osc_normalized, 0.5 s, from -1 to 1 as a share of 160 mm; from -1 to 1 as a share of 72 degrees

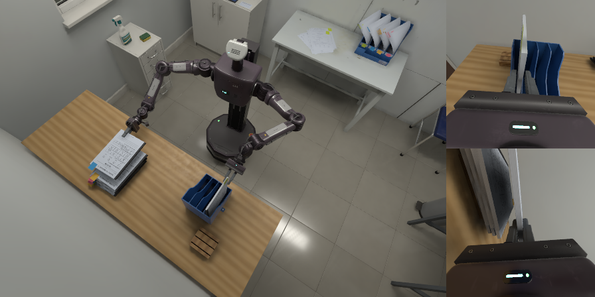R 719 -501 902, 100 2 -1, 1 -1 100, 9. L 720 267 1022, 92 -9 -38, -10 -100 0, 18. Base. Camera 1116 398 2256, -41 -18 -89, -46 89 3

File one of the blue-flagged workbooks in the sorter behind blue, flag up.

[0.108, 0.256, 0.714, 0.446, -0.130, 0.227, 1.00, -0.349, -0.012, 0.056, -0.022, 0.016, 0.007, 0.68, 0.000, 0.000, 0.000]
